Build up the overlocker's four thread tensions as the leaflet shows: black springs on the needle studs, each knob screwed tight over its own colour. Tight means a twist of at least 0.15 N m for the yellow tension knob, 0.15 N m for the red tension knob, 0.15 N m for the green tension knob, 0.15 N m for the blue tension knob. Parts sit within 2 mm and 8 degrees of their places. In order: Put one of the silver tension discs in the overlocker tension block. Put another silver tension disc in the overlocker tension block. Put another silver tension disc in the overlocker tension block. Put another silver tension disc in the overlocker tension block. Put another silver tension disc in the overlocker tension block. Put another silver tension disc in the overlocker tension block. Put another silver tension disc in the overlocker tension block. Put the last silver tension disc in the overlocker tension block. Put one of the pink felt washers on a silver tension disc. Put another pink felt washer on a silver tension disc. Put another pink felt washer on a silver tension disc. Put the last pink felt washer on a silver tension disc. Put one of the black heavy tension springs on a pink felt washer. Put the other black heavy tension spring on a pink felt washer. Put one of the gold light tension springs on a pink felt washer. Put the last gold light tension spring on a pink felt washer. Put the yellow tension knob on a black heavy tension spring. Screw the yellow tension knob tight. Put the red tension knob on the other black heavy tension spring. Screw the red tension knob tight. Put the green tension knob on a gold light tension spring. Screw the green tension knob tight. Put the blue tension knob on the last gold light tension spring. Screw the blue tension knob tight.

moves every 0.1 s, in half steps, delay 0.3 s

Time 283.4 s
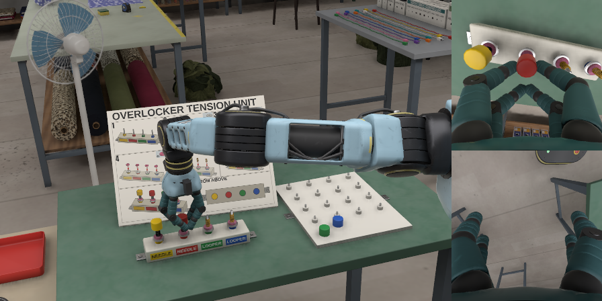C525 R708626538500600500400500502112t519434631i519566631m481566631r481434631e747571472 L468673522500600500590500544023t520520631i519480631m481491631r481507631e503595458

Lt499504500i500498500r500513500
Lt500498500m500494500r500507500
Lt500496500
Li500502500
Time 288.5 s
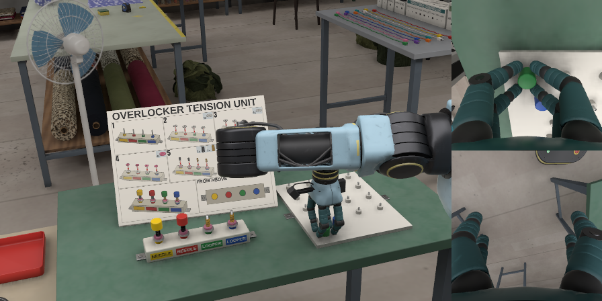C525 R708626538500600500400500502112t519434631i519566631m481566631r481434631e747571472 L550689532501600500474500597003t519509631i519490631m481488631r481510631e502610476

Lm500505500
Lt500498499i500503499m500501500r500498499
Lt500496498i500507497m500504498r500494498
L499496498
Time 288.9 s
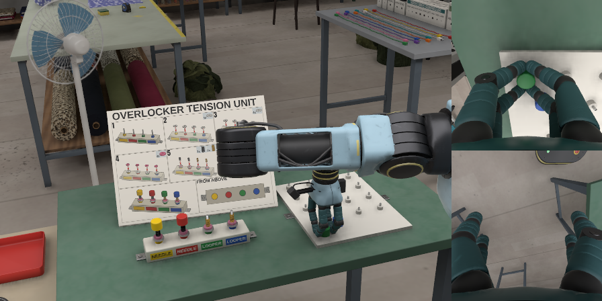C525 R708626538500600500400500502112t519434631i519566631m481566631r481434631e747571472 L550689532501600500474500597000t519506632i519492632m481492632r481506632e502610476

L499484498t500495498i500508497m500505498r500494498
L499464498i500509496m500507497r500493496
L486440498t500494497i500510496m500508497r500492496
L467424498i500510495
L434428497t500493497i500512495m500510496r500490496
